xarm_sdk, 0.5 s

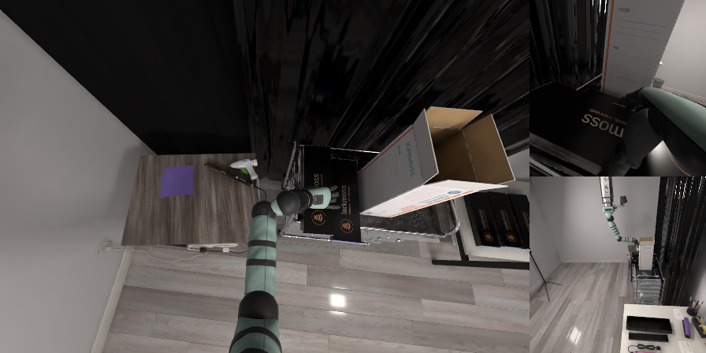R 520 -176 31, 44 -8 -89, 4 -99 11, 96, tips 12 -15 121, 27 115 120, 5 107 125, -16 109 121, -44 122 85. Base. Camera 256 6 798, 36 4 -93, 11 -99 0
arm.set_servo_cartesian([519.7, -175.9, 31.1, 172.8, -26.0, 5.4])
arm.set_gripper_position(850)
arm.move_thumb(12.1, -14.6, 120.7)
arm.move_index(27.0, 115.5, 120.0)
arm.move_middle(5.0, 107.3, 125.1)
arm.move_ring(-16.3, 108.5, 121.1)
arm.move_little(-44.2, 121.9, 85.0)
base.move(0.0, 0.0, 0.0)

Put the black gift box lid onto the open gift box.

arm.set_servo_cartesian([535.1, -175.8, 24.4, 172.9, -26.1, 5.4])
arm.move_thumb(11.3, -0.5, 124.4)
arm.move_index(27.5, 117.0, 119.2)
arm.move_middle(5.0, 99.0, 126.1)
arm.move_ring(-15.5, 102.0, 123.1)
arm.move_little(-44.8, 122.5, 84.4)
base.move(0.0, -0.2, 0.0)
